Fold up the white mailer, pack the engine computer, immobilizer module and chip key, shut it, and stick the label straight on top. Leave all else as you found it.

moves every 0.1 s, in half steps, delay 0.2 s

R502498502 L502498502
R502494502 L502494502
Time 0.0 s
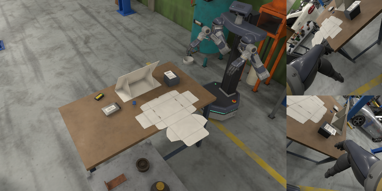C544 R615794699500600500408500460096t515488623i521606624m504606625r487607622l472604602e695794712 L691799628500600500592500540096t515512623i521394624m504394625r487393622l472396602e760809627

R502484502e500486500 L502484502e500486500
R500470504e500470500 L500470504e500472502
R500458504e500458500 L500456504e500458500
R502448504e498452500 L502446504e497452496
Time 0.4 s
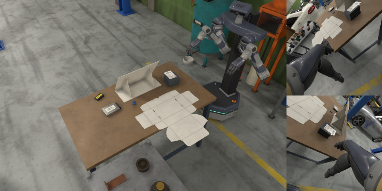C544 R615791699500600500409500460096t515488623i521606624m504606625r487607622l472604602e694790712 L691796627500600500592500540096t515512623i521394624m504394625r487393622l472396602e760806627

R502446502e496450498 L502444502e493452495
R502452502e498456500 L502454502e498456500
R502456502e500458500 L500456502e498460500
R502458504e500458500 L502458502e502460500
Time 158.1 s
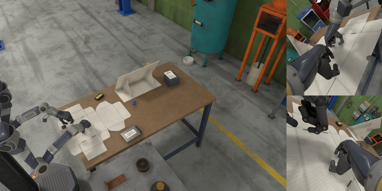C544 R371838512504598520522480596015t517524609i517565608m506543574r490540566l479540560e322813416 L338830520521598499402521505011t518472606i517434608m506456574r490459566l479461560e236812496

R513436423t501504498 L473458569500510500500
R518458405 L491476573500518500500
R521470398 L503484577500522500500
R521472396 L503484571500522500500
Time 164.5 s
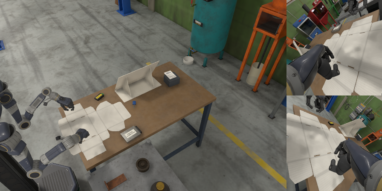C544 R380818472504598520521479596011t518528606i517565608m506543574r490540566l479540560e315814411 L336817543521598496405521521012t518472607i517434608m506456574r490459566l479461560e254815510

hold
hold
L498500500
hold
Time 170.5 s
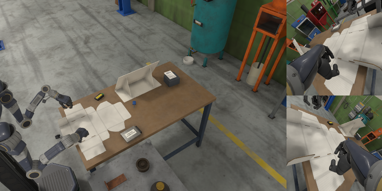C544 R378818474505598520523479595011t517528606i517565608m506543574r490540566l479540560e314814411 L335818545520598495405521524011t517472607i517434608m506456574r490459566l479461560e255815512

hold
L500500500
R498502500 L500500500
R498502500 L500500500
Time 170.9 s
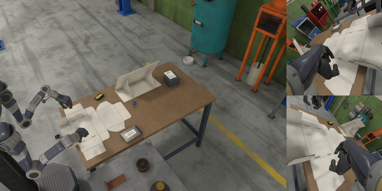C544 R378819474505598520523479595011t517528606i517565608m506543574r490540566l479540560e314814411 L335818545520598495405521524011t517472607i517434608m506456574r490459566l479461560e255815512

hold
hold
R537508513e544492483 L529508526
R575516527e581482478 L560516554
R593520531 L575522566
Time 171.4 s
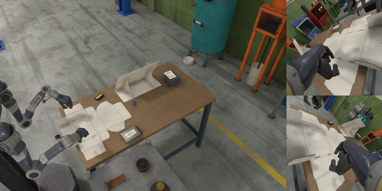C544 R379819474505598520523479595011t517528606i517565608m506543574r490540566l479540560e317814410 L336818546520598495405521524011t517472607i517434608m506456574r490459566l479461560e257814515

R593520533 L572522567
R591518531 L569518565
R587518531 L567518565
R587522531 L569522565502502498500
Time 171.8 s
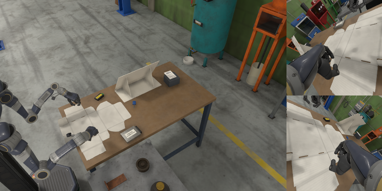C544 R399824481504598520523480595011t517528606i517565608m506543574r490540566l479540560e336807408 L352823560519598495405520524011t517472607i517434608m506456574r490459566l479461560e268810527

R583530530500502498500 L565530560
R566548524 L553550547
R540564515 L534566532
R517564506 L514564516
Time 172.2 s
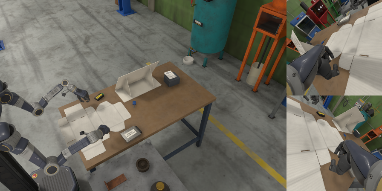C544 R418830488504598519524480595011t517528606i517565608m506543574r490540566l479540560e349800413 L367829573520598495405520525011t517472607i517434608m506456574r490459566l479461560e278804537

R504554500 L502556504
R498544500 L496546498
R498532500 L496534498
R498518500 L498518498
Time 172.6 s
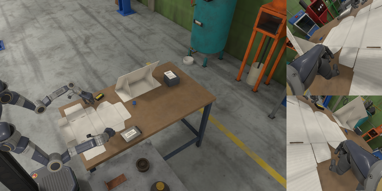C544 R422843489505598520524480595011t517528606i517565608m506543574r490540566l479540560e349800415 L370843577520598495405520525011t517472607i517434608m506456574r490459566l479461560e279803538

R496508503 L503506494
R488506515 L508502485
R483504524 L513500475t501500500
R486500518t501500501 L510494481
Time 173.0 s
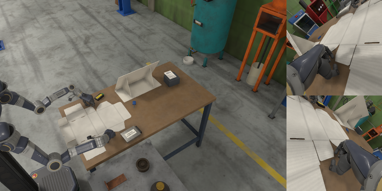C544 R421846490505598520524480595011t517528606i517565608m506543574r490540566l479540560e349800416 L371846576520598496405521525011t517472607i517434608m506456574r490459566l479461560e279803537

R489494511 L506490487
R489488509t504501500 L503484488t504498498
R489480511t506502499 L504478486t505497498
R486470514 L506470483498500500500t506496497
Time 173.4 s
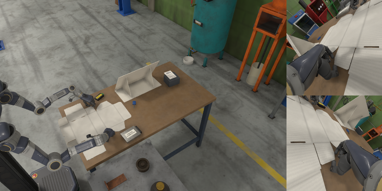C544 R420845492505598519524480595013t513526608i517565608m506543574r490540566l479540560e348801416 L372845574520598496405520525014t514474608i517434608m506456574r490459566l479461560e279804536

R482462518t507504497 L509462477
R476456529t508505496e506494501 L516456466t507495497
R469456541t509506496e508494503 L521456456t508495498
R464462550 L526462449t508495498
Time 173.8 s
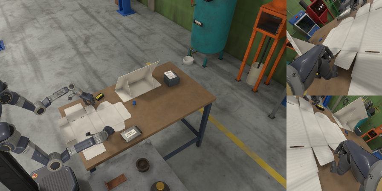C544 R420838493506598520524479595014t513525608i517565608m506543574r490540566l479540560e349800416 L373837572520598496405521524013t514474606i517434608m506456574r490459566l479461560e280803536

R461474556t508504499 L529474445
R461486558 L531486443
R461498558t504499503 L529496443t503502503
R461514554t501496505 L529510443t501504504
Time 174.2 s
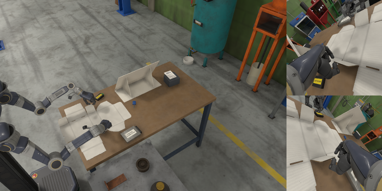C544 R414829503505598520524479595006t520533601i517565608m506543574r490540566l479540560e350799418 L379829562520598495405521525007t521467602i517434608m506456574r490459566l479461560e282803534

R464524550t500495505 L527526445t499505505
R468534544t499496504 L526536451t498504504
R473540539t498497503 L523540459t498503503
R480542528t497498502 L516542468t498502502
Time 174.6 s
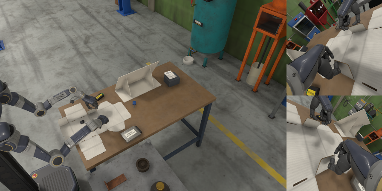C544 R406833515505598520524480595010t522529606i517565608m506543574r490540566l479540560e349800423 L385832551520598495405520525010t521471606i517434608m506456574r490459566l479461560e283804530

R488538519t497499501 L509540479t497501501
R491530509t497499500 L503530488t498501500
R494518503t498500499 L501518494t498500499
R500486498t498500499 L498486500
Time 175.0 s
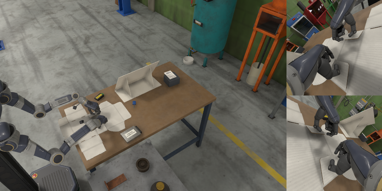C544 R403842520505598520524480595012t519527608i517565608m506543574r490540566l479540560e347801426 L389841545520598495405520525012t518473608i517434608m506456574r490459566l479461560e283805528

R503456490t498501499 L493456507t499500499
R513432479 L487430521
R518422466 L478422532
R528424449t501501500 L468426550t500499500
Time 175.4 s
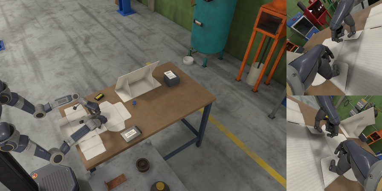C544 R403837519505598520524480595012t516527607i517565608m506543574r490540566l479540560e348800424 L388836546520598495405521525012t517473607i517434608m506456574r490459566l479461560e284804529

R534438434e520486468 L456438561
R522458418 L438456559t501499500
R505476406 L420474549
R496482403 L410482541
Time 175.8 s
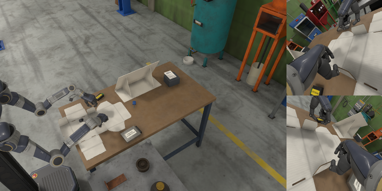C544 R410822507506598520524479595011t517528607i517565608m506543574r490540566l479540560e350799418 L380821557520598495405521524012t517472607i517434608m506456574r490459566l479461560e282803534

R493484408 L417484538
R495492443 L449492524
R498498482
R500500500
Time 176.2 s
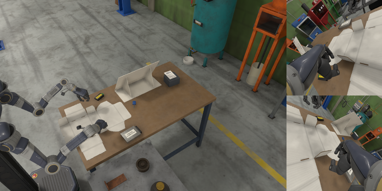C544 R409818487506598520524479595011t517528607i517565608m506543574r490540566l479540560e345803410 L363818566521598495405521524011t518472607i517434608m506456574r490459566l479461560e275806534

L500500500
hold
hold
R496498498 L496498498
